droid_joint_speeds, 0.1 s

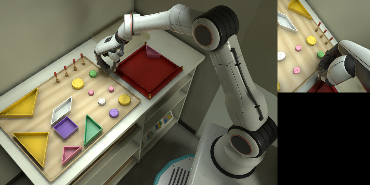R joints 27 37 91 23 35 -65, 689 -239 79, -13 0 -99, 99 7 -13, 13, tips 21 49 176, 34 83 178, 9 84 178, -14 57 94, -30 56 85. Torso joints 530. Base. Camera 277 496 1044, 19 -55 -81, -92 -38 4

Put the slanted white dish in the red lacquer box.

[-0.42, 0.00, 0.00, -0.52, -0.28, 1.25, 0.90, 0.000, 0.000, 0.000, 0.000, 0.000, 0.000, 0.000, 0.000, 0.000, 0.000, 0.000, 0.000, 0.000, 0.000, 0.000, 0.000, 0.000, 0.000, 0.00]
